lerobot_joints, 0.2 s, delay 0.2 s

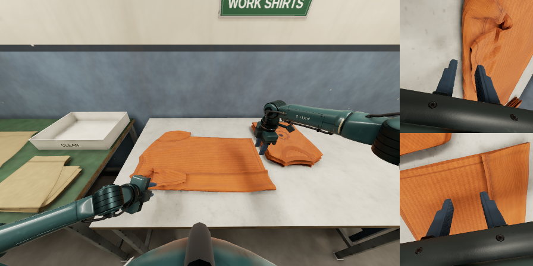R joints 90 38 -106 67 -83 76 -62, 571 -286 924, 0 0 -100, -100 -1 0, 43. L joints 25 61 -60 129 -159 59 143, 404 197 855, 58 -19 -79, 76 -24 61, 29. Torso joints 433. Base. Head 0 38. Camera 116 0 1373, 79 0 -61, 0 -100 0
{"right_j1.pos": 90.4, "right_j2.pos": 38.4, "right_j3.pos": -105.9, "right_j4.pos": 67.4, "right_j5.pos": -83.4, "right_j6.pos": 75.7, "right_j7.pos": -62.5, "right_grip.pos": 39, "left_j1.pos": 25.1, "left_j2.pos": 60.8, "left_j3.pos": -60.2, "left_j4.pos": 128.7, "left_j5.pos": -159.1, "left_j6.pos": 58.9, "left_j7.pos": 143.3, "left_grip.pos": 26, "t1.pos": 432.5, "forward.pos": 0.0, "left.pos": 0.0, "turn_left.pos": 0.0, "pan.pos": -0.1, "tilt.pos": 37.9}

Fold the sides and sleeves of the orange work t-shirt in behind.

{"right_j1.pos": 90.5, "right_j2.pos": 38.4, "right_j3.pos": -105.9, "right_j4.pos": 67.3, "right_j5.pos": -83.3, "right_j6.pos": 75.8, "right_j7.pos": -62.5, "right_grip.pos": 39, "left_j1.pos": 8.8, "left_j2.pos": 55.1, "left_j3.pos": -44.5, "left_j4.pos": 128.0, "left_j5.pos": -163.5, "left_j6.pos": 58.0, "left_j7.pos": 134.8, "left_grip.pos": 26, "t1.pos": 431.9, "forward.pos": 0.1, "left.pos": 0.0, "turn_left.pos": 0.0, "pan.pos": -0.1, "tilt.pos": 37.9}
